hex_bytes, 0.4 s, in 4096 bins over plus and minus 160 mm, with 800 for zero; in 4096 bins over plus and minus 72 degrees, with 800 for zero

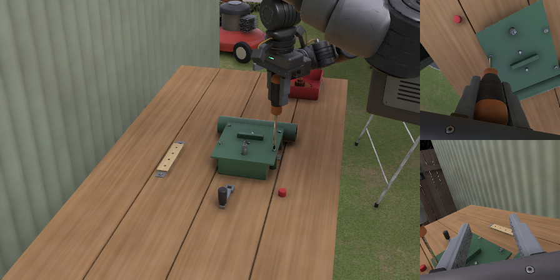R 142 530 1322, -84 0 -54, -54 0 84, 54. L 157 522 1128, 2 100 3, -59 -1 81, 29. Base. Camera 721, -1 49 87, 100 1 0

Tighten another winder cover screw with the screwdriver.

80080080080080080082F8027F9801831804D56FF2800800800
